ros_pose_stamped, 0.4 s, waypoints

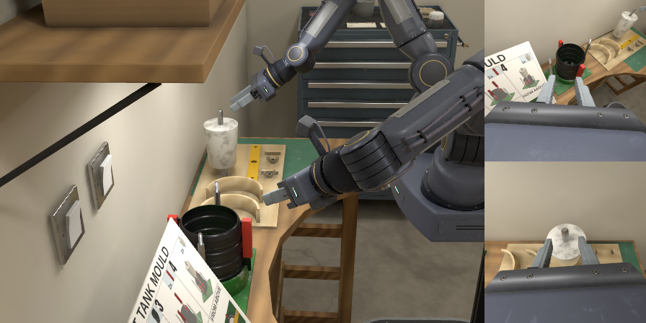R 590 -230 1033, 82 2 -57, 2 -100 0, 45. L 468 445 1129, 61 -55 -57, -67 -74 0, 34. Base. Camera 464 1363 1662, 6 -89 -45, -100 -5 -3
right_pose: {position: {x: 0.5904, y: -0.2300, z: 1.0334}, orientation: {x: -0.887, y: -0.012, z: -0.462, w: 0.003}}
right_gripper: {position: 0.0448}
left_pose: {position: {x: 0.4682, y: 0.4448, z: 1.1291}, orientation: {x: 0.828, y: -0.318, z: 0.430, w: 0.167}}
left_gripper: {position: 0.0340}
base: {forward: 0.0000, left: 0.0000, turn_left: 0.000}

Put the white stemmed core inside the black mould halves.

right_pose: {position: {x: 0.6387, y: -0.2291, z: 0.9940}, orientation: {x: -0.887, y: -0.012, z: -0.461, w: 0.004}}
left_pose: {position: {x: 0.4682, y: 0.4450, z: 1.1289}, orientation: {x: 0.828, y: -0.317, z: 0.430, w: 0.168}}
